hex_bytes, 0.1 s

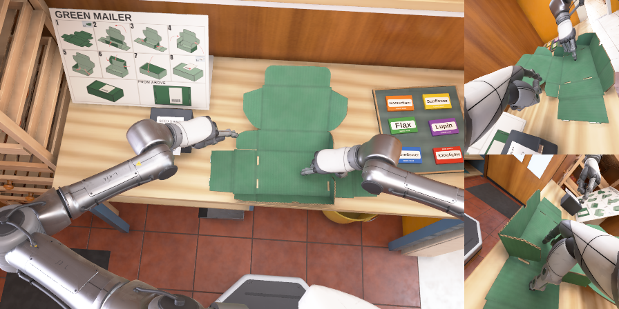R 251 1230 366, -1 100 4, -99 -1 12, 63, tips 10 -4 134, 16 103 136, 7 47 75, -11 44 67. L -65 1145 430, 19 98 10, -87 21 -45, 0, tips 28 -88 102, 31 -121 130, 6 -42 76, -11 -39 69. Base. Camera 1246, 0 94 33, 100 1 0

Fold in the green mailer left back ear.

80080080080080080089380080E8018007F48028008008008008008007D67F1831800800800FFF7F680F8078008008008008008008007F97E3800800800
